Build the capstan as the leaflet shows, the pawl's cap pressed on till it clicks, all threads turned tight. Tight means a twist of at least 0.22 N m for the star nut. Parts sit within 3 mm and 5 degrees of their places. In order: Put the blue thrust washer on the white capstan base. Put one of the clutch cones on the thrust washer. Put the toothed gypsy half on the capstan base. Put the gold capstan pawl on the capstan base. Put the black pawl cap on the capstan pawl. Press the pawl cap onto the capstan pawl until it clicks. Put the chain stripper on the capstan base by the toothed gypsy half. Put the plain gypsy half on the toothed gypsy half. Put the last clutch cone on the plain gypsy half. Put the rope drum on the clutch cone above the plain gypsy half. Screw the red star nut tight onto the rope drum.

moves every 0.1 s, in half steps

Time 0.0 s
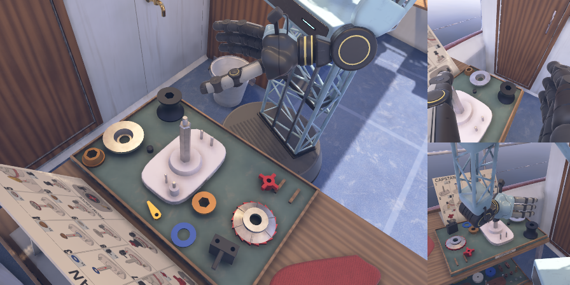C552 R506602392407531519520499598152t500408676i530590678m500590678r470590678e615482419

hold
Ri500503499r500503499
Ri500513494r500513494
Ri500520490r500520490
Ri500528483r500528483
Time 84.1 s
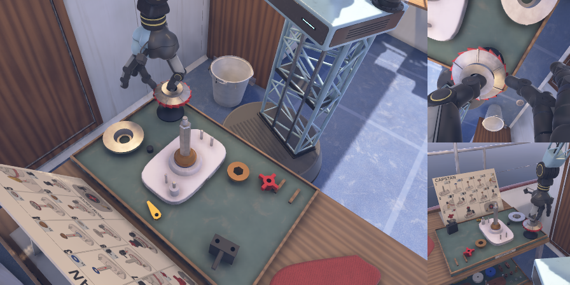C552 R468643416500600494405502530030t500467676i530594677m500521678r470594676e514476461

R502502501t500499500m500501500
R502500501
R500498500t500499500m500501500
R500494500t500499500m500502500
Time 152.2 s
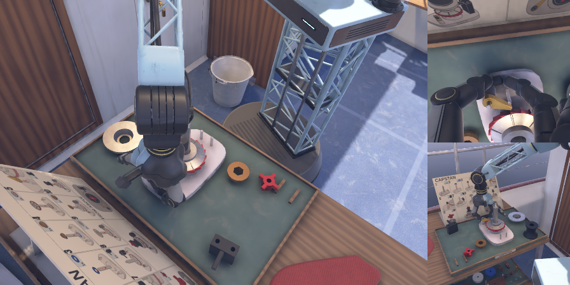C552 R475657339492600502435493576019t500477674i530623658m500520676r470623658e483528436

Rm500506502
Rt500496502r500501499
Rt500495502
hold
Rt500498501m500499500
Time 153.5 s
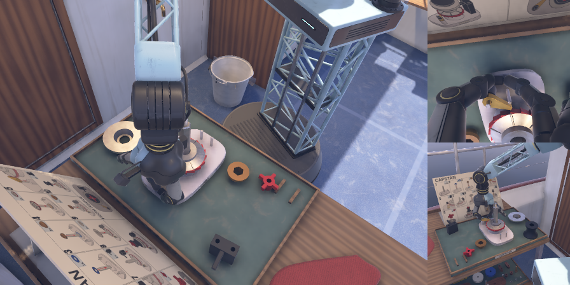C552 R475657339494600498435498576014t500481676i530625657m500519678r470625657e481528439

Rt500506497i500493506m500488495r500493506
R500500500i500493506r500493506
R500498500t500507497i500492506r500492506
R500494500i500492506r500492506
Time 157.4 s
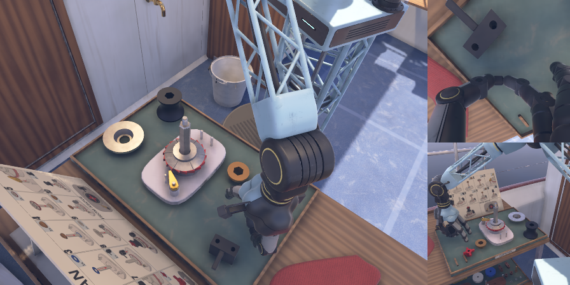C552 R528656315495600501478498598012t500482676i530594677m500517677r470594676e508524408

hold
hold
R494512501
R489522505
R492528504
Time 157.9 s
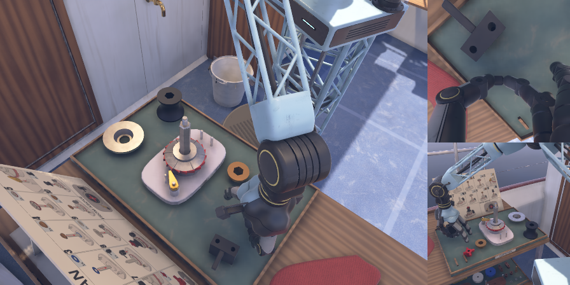C552 R527658315495600501478498598012t500482676i530594677m500517677r470594676e508526408

R498520503
R502514501
R500510500
R500506500
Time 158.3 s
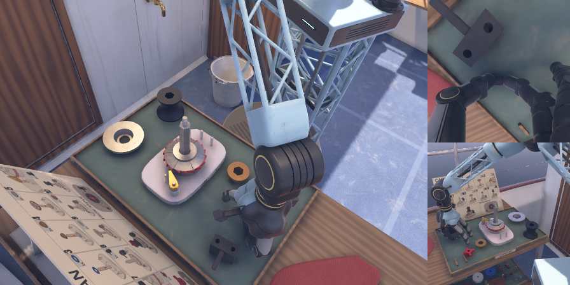C552 R527661316495600501478498598012t500482676i530594677m500517677r470594676e507528407

R500502500
hold
hold
R500502500
R500504500
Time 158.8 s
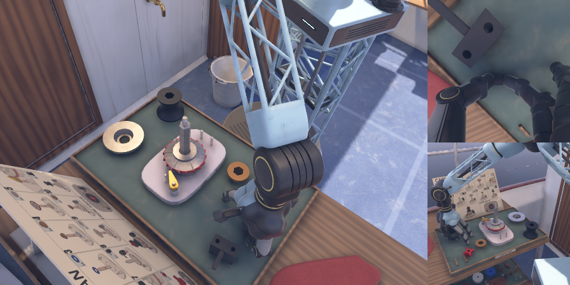C552 R527662315495600501478498598012t500482676i530594677m500517677r470594676e507528407

hold
hold
hold
R500502500
hold
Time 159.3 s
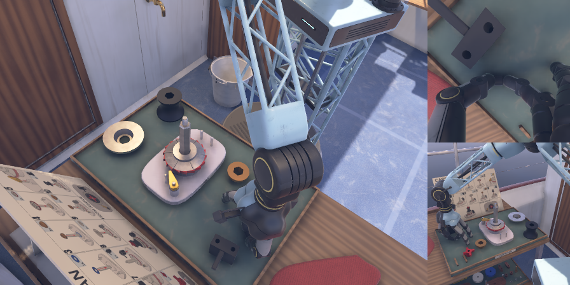C552 R527662315495600501478498598012t500482675i530594677m500517677r470594676e507528407

hold
Rt500503499m500495499
R499500502t500499500m500499500
Rm500501500
R500500500t500499500
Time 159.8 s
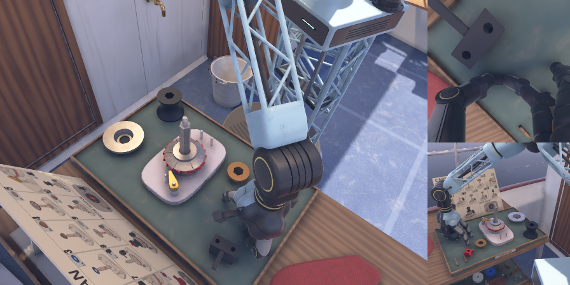C552 R527662315495600501478498598014t500481676i530594677m500519678r470594676e507528407

Rt500499500m500501499
Rt500498500i500502499r500502499
Rt500493500i500506497m500505500r500506498
Rt500490500i500517491m500507500r500517491
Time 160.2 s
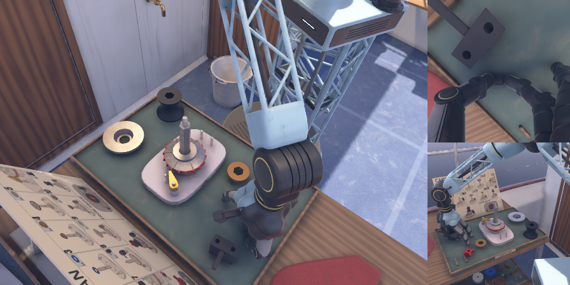C552 R527662315495600501478498598018t500479675i530596676m500521677r470596675e507528407

R500496500t500489500i500522487m500506500r500520489
R500492500t500491500i500519487m500502500r500519488
R500488500t500497500r500513490
R499484502t500501500i500505496r500509493
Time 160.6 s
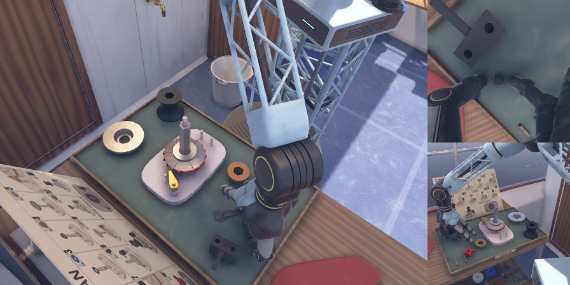C552 R527661315495600501478498598033t500469675i530616664m500526678r470619662e507527407

R499476502t500503500i500504497
R500470500i500505496r500503497
R502478501i500505496
Ri500505496r500502498
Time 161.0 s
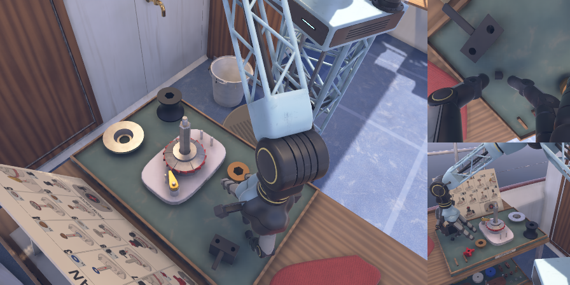C552 R527656315495600501478498598030t500472675i530621660m500525678r470621660e507525409

hold
hold
hold
R500486500499516497500
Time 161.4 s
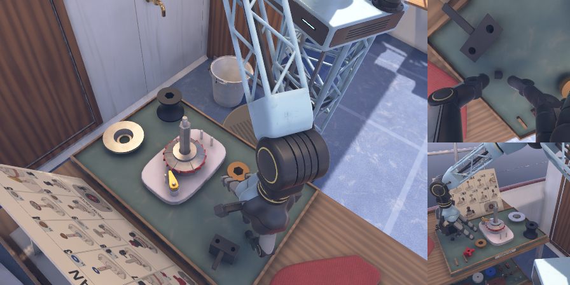C552 R527656316495600501478498598030t500472675i530624657m500525678r470623659e507525409

R498474499496530495500
R497468501496538492500
R498474503496540492500r500503497
R499478502496540492500
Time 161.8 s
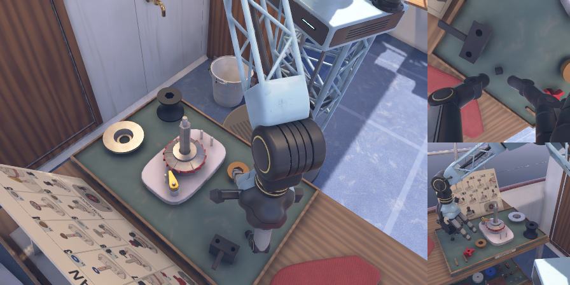C552 R527651316499600499503501600030t500472675i530625657m500525678r470623659e507521412

R499480502495538489500e499478516
R499480502495538489500e496480517
R499482502495538489500e494482520
R501482503495536489500
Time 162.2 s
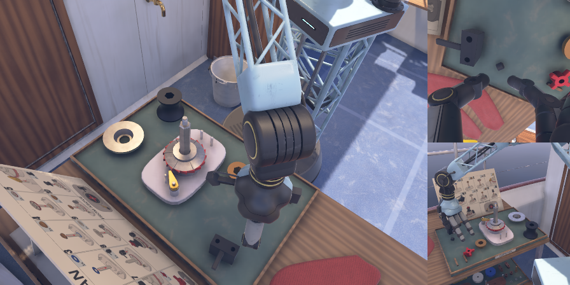C552 R527647316505600495530503595030t500472675i530625657m500525678r470622659e506516415

R498482503495536487500
R497484505493536485500
R497492508493536485500
R497502508491536484500
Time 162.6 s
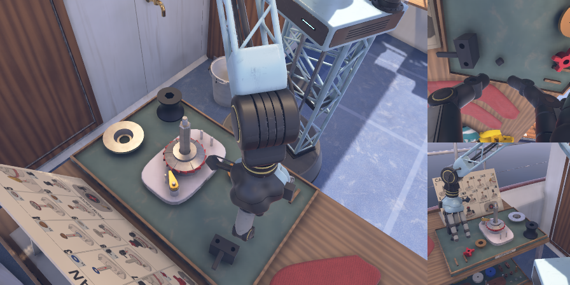C552 R527644316512599488554503584030t500472675i530625657m500525678r470622659e504513420

R498510506491536484500
R495516507490534483500
R498516506488534482500e467510531
R498518506486532481500e458518537
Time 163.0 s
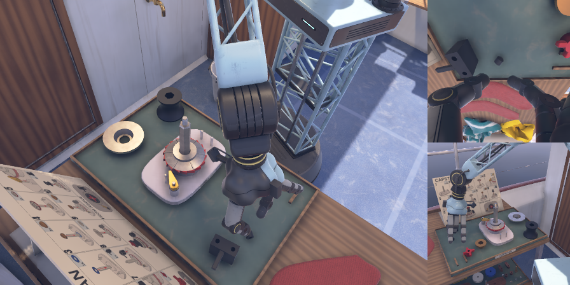C552 R527647317519596478574501567030t500472675i530625657m500525678r470622659e499513426

R498518506485532483500e463514533
R498516503484532481500e472506530
R501516506481532482500e479502527
R498520506480530484500e476508527
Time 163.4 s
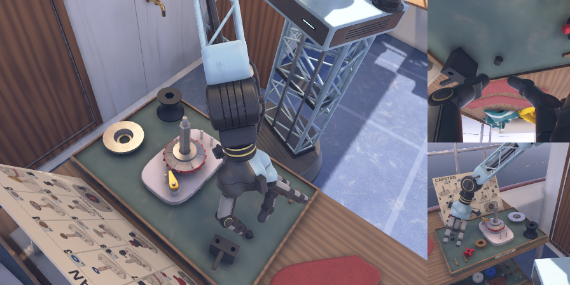C552 R527651318524590462587497549030t500472675i530625657m500525678r470622659e493515431

R500524507480530484500e482506519
R501528506479530485500e498498503
R503528507479528488500
R502518504486518493500
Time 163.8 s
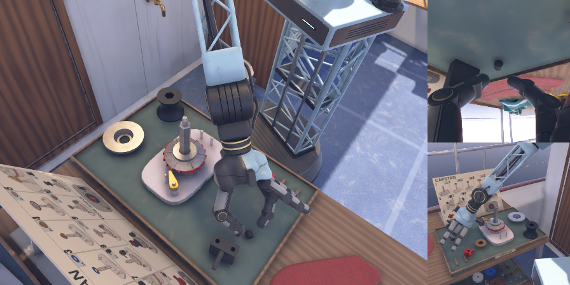C552 R527656318523580445595494530030t500472675i530625657m500525678r470622659e492515432

hold
hold
hold
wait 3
R502500501
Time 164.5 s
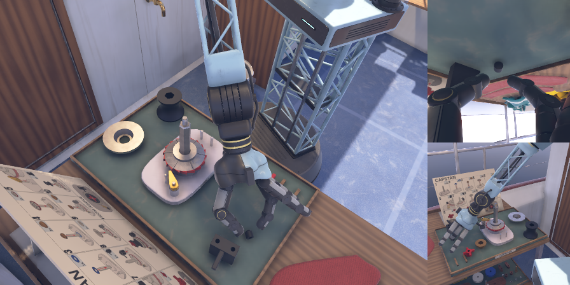C552 R526657318522579442596493527030t500472675i530625657m500525678r470622659e494514431

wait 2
R500500500
hold
R500508500
R501522498
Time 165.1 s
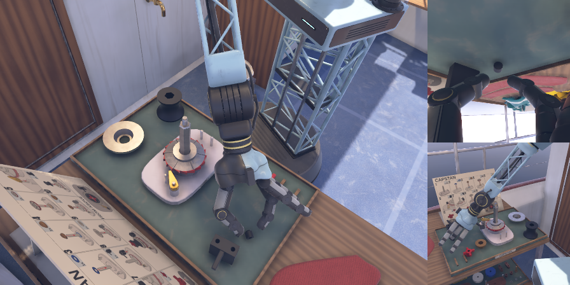C552 R527657319522579442596493527030t500472675i530625657m500525678r470622659e494514431

R501530496
R502526494
R501518496
R500514500
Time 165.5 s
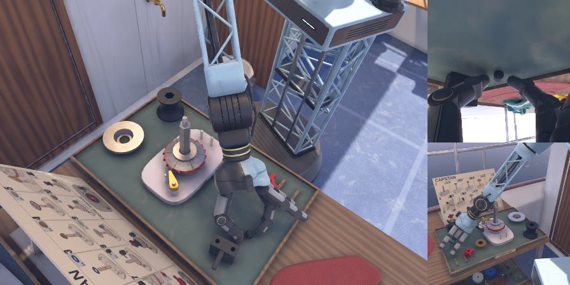C552 R527662317522579442596493527030t500472675i530625657m500525678r470622659e494518428

R499510502
R501510503t500500501
Rt500499501
hold
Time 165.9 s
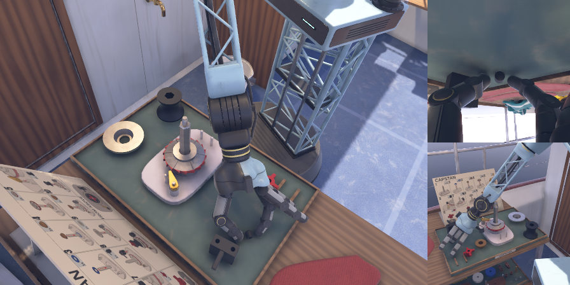C552 R526663317521578441596494527028t500473675i530625657m500525678r470622659e494518427

hold
R503502502t500498502
R502494504
R502494508501502498500
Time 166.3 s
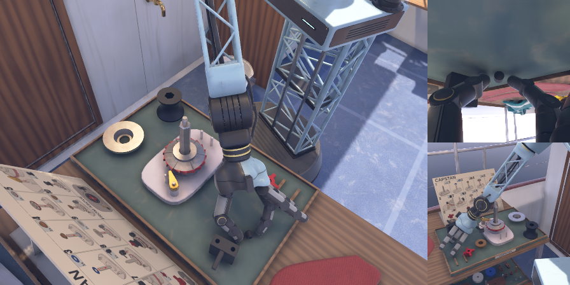C552 R527662318521579442596494527030t500472676i530625657m500525678r470622659e495517427

R498496513500502500500
R499500512t500500499
R497502508t500501499
R497504505
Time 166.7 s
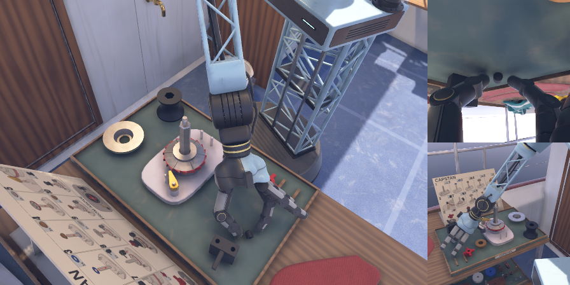C552 R526662320521579442596494526030t500472676i530625657m500525678r470622659e495516428

hold
hold
R502502501501502503500t500502500r500502498
R502502501499504504500t500505500m500496501
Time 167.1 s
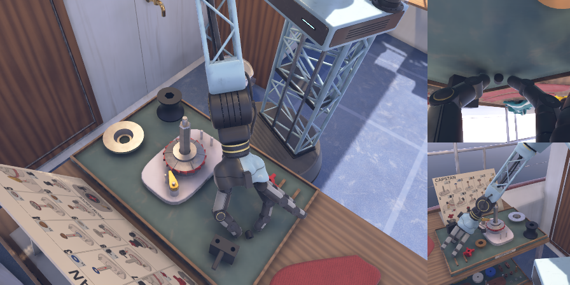C552 R526662320520579442596495526029t500473676i530625657m500525678r470622659e496515427

Rt500505500
Rt500505500m500495500r500503497
Rt500505500m500494500
Rt500505500m500494500
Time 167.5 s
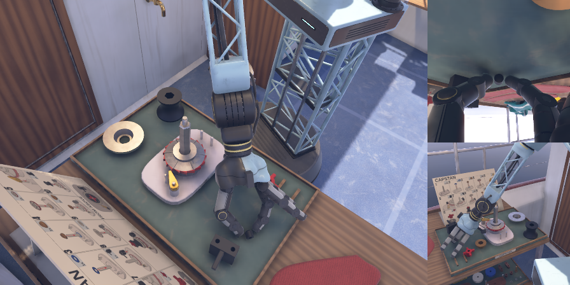C552 R526662320518579441597496524019t500478676i530625657m500520678r470621660e500513425

Rt500505500m500495500
Rt500505500m500494500
Rt500505500m500494500
Rt500502500m500499500
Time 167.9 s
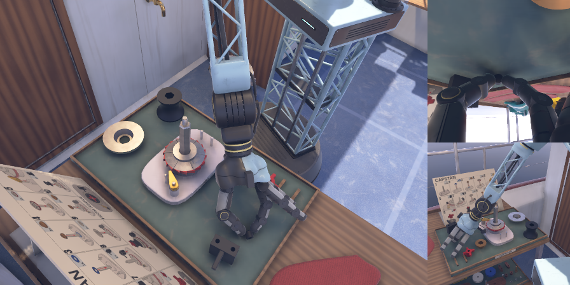C552 R526662320518579441597496524009t500482676i530625657m500515679r470621661e500513425

Rt500504498i500498501m500493497r500503497
Rt500505498i500495504m500492496r500501499
R500498500t500506498i500493506m500491496r500499501
R500494500i500493505r500498502
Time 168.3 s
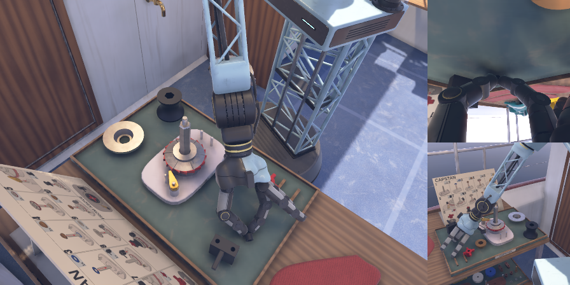C552 R526663320518579441597496524000t500486675i530620660m500508676r470619662e500513425

R500488500499500502500i500492506m500496499r500496503
R500482500t500503499i500492506m500496499r500494505
R500474500t500500501i500510493m500502502r500508493
R499472502t500502501m500499502
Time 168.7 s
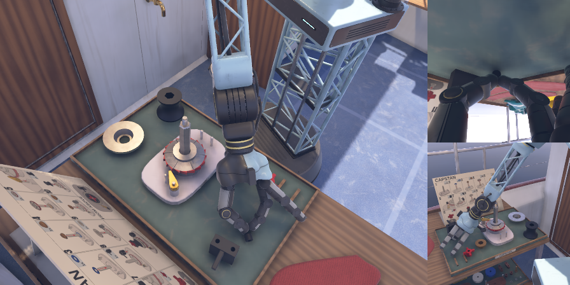C552 R526659320517579441597497524000t500487675i530615665m500508676r470616665e501510426

R500480500t500503501
Rt500504500
R500500500t500504498i500501499m500494497r500499500
Rt500504498i500498502m500494497r500496503
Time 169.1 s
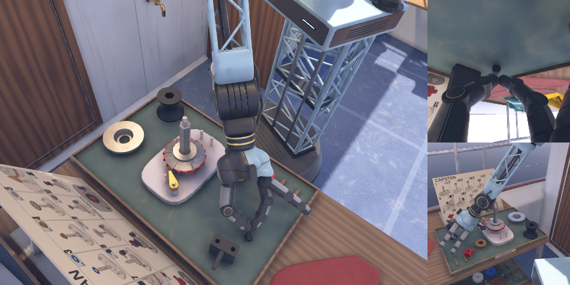C552 R526657320517579441597497524000t500488676i530623658m500508678r470624658e501509427

Ri500496503m500494498r500493506
Ri500496503r500494505
R501498498502500501500t500502499i500499501m500496499r500496503
R501496496508500503500t500495500i500505496m500505500r500501499
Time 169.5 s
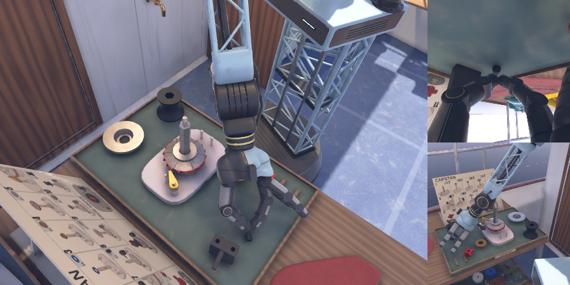C552 R526657320517579441597497524000t500488676i530615665m500508678r470617663e501508427

R500494493515502506500t500487500i500505496m500514500r500506495
R502496489520502506500t500486500i500505496m500517500r500508494
R503500488522502507500t500488500i500505496
R501504488519502508500
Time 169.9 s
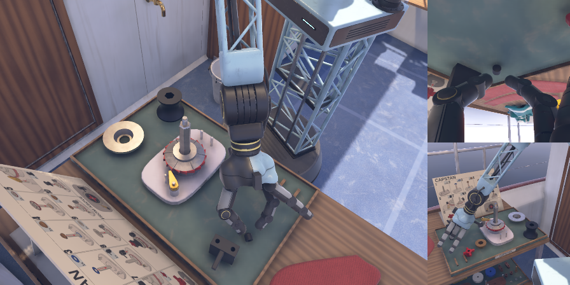C552 R527656318513586451597498523024t500476676i530622660m500523678r470624657e508506423

R498504492517502507500e530496474
R502504494511502505500
R499502497508502503500
hold
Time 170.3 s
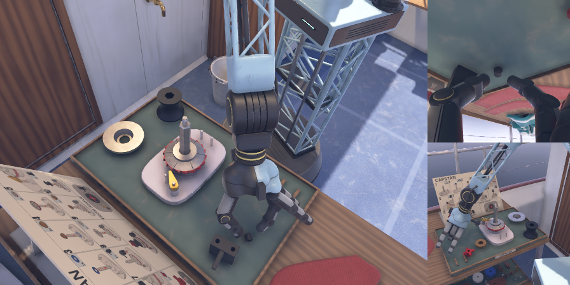C552 R526657317510590458598500522029t500472676i530624657m500525678r470625657e512505419

hold
hold
hold
R501512496
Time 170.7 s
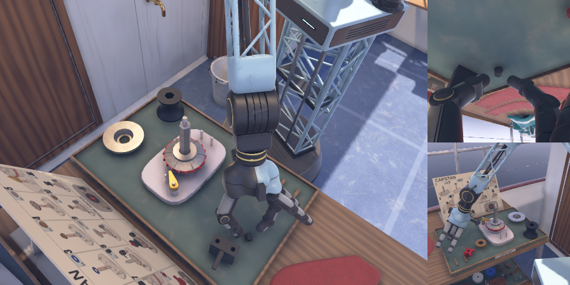C552 R526657317509591459598500522030t500472676i530625657m500525678r470625657e513505419

R500522493
R501526491
R502518494
R501512498
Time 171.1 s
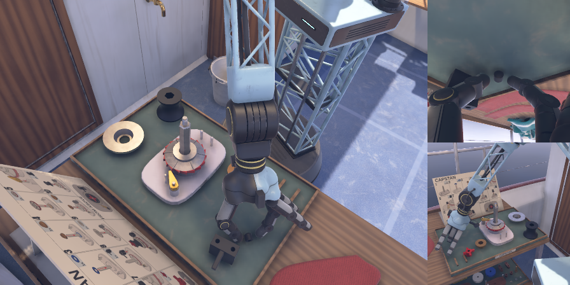C552 R527661315509591459598500522030t500472676i530625657m500525678r470625657e513508416

R500510500
hold
R500504500
hold
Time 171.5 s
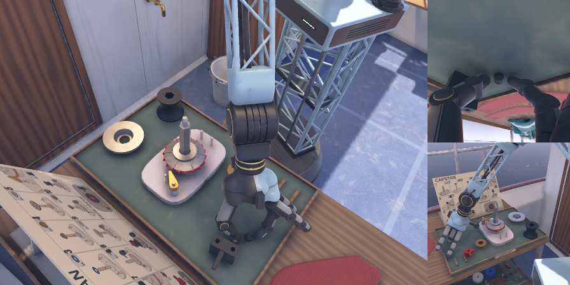C552 R526662315509591459598500522029t500473676i530625657m500525678r470625657e513509415

hold
R501502503t500501501m500498500
R499500504t500504501m500495500
Rt500504500m500495500
R501502503t500505500m500495500
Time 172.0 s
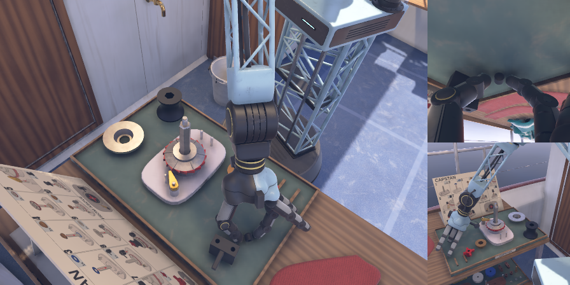C552 R526662316509591459598500522023t500475676i530625657m500522678r470625657e513508415

Rt500506500m500495500
Rm500495500
Rt500506500m500494500
Rt500506500m500494500
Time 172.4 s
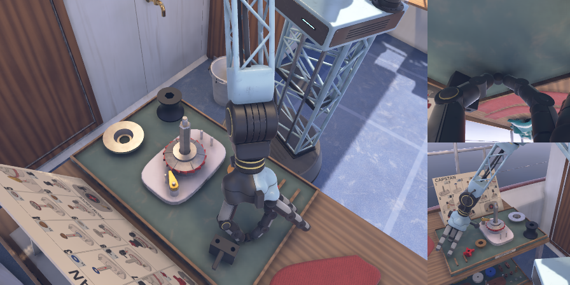C552 R526662316509591459598500522014t500480676i530625657m500516679r470625657e513508415

R502504501t500502499m500498499
Rt500504498i500498502m500494497r500498501
Rt500507497i500494505m500489495r500495505
Rt500508497i500493506m500488495r500493506
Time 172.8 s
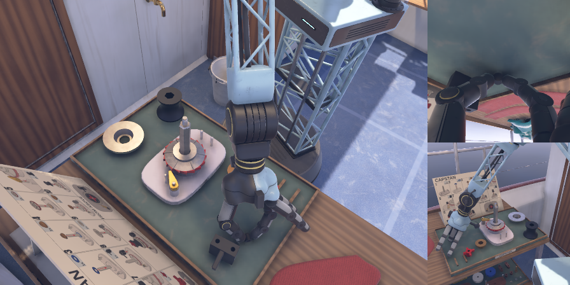C552 R526662316509591458598500522011t500481676i530623659m500515678r470623659e513508415

Ri500492506r500492506
Rt500508497i500492506r500492506
Ri500492506r500492506
R502500501i500492505r500492505
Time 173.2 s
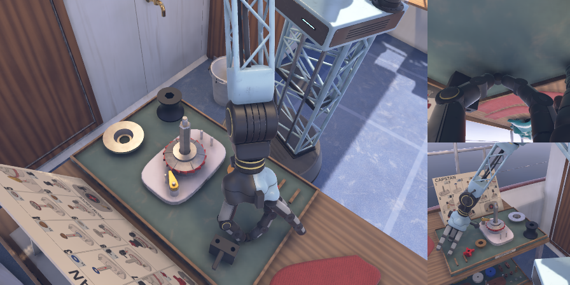C552 R526662316509591458598500522010t500481676i530613666m500515678r470613666e513508415

R502494501i500492505r500492505
R500486500t500508497i500492505r500492505
R499476502t500506498i500492505m500493497r500492505
R499468502t500504499i500495503m500496499
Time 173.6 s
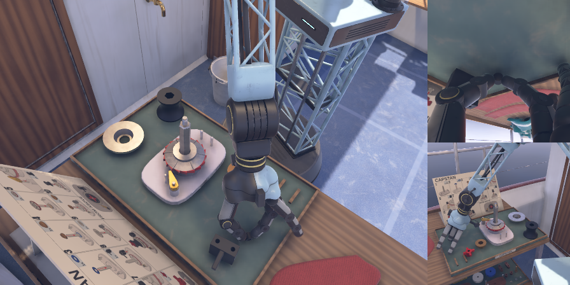C552 R526660316509591459598500522010t500481676i530603673m500515678r470603672e513507417

R497466501502500501500i500500499r500499500
R488476507515498503500i500503498r500503498
R477490513528496505500i500505497m500494498r500505497
R473498515535496505500
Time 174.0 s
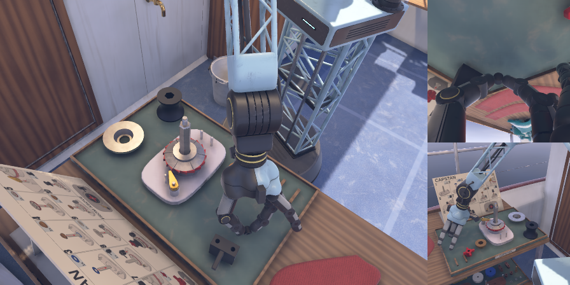C552 R524655317508594468597500523011t500481676i530604672m500516678r470603672e512506419

R474498514535496505500t500505498i500501499m500492497r500501499
R480498511537498506500i500497501m500491497r500497501
R482502509536498508500t500506498i500494503m500490496r500494503
R483502508536496508500t500507498i500493504m500489496r500494503
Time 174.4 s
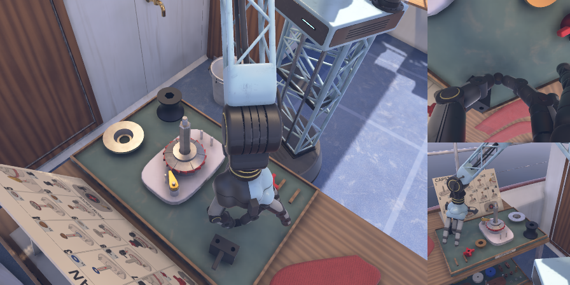C552 R519655320504600492597498525011t500481676i530602672m500515678r470602672e512511414

R482502509538496509500t500508497i500494503m500488495r500494503
R482500509538498509500i500495502
R485502507538498509500r500497502
R484504509538498509500r500498501
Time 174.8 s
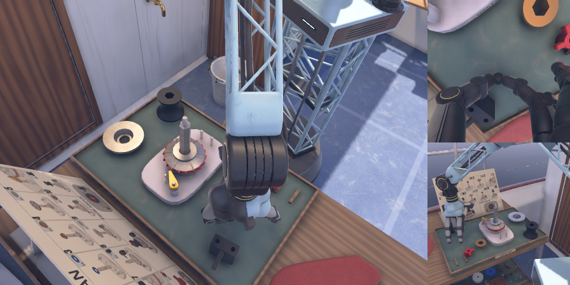C552 R516655323499599517597497526010t500481676i530595676m500515678r470596675e517519405

R482506509538498509500
R482506509538498509500
R482506509536498510500
R482508512536498510500
